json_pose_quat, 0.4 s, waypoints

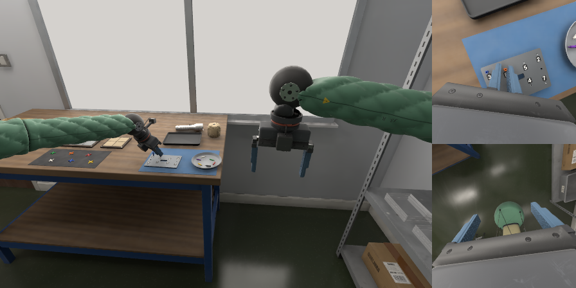R 639 -48 230, 0 0 -100, 0 -100 0, 110. L 970 450 30, 45 -22 -87, -45 -89 0, 13. Camera 154 21 552, 87 17 -47, 19 -98 0
{"right": {"position": [0.639, -0.048, 0.230], "rotation": [0.002, 1.000, 0.000, -0.001], "gripper": 0.110}, "left": {"position": [0.970, 0.450, 0.030], "rotation": [0.059, 0.940, -0.223, 0.251], "gripper": 0.013}}

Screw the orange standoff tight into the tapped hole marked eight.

{"right": {"position": [0.639, -0.049, 0.230], "rotation": [0.001, 1.000, 0.000, -0.001]}, "left": {"position": [0.970, 0.447, 0.030], "rotation": [-0.010, 0.965, 0.040, 0.258]}}
